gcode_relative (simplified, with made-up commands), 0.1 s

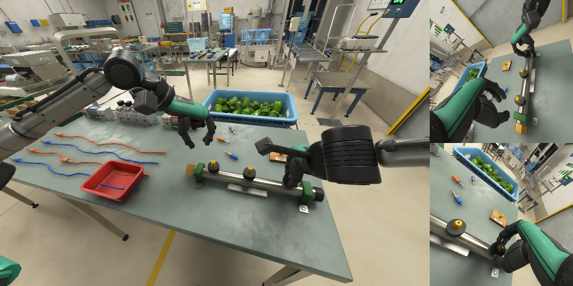R 455 -100 89, 1 -1 -100, 100 -10 1, 29, tips 16 24 124, 23 68 125, 6 68 125, -10 41 58, -22 41 53. L 456 155 173, 0 0 -100, -63 77 0, 26, tips 15 -27 125, 24 -67 125, 7 -68 125, -10 -40 66, -21 -39 60. Base. Head 15 29. Camera 181 24 425, 72 23 -65, 25 -97 -5

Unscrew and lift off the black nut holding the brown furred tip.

T1 G91 G1 X-0.1 Y-1.0 Z-0.7 A-0.1 B0.2 C10.2 S13.6
T1 M100 (ring) 0.1 0.7 -1.5
T1 M100 (little) -0.2 0.8 -1.3
T2 G91 G1 X0.0 Y0.0 Z0.0 A0.0 B0.0 C0.0 S25.8
